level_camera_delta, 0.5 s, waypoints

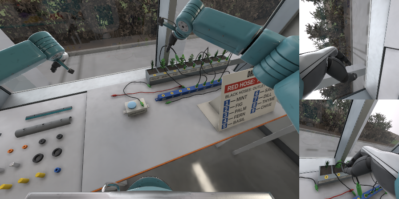R 97 258 564, -28 93 22, 36 -11 93, 0, tips 15 40 124, 17 49 125, 6 45 63. L -466 307 469, -71 71 0, 0 0 -100, 18, tips 15 -23 124, 15 -70 126, 7 -43 74. Base. Head 0 50. Camera 553, 0 77 64, 100 0 0

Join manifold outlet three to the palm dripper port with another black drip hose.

R498412482505479479500t501511497i502490496m500499501 L500500500500500500499t500500500i499500499m500500500 B500500500
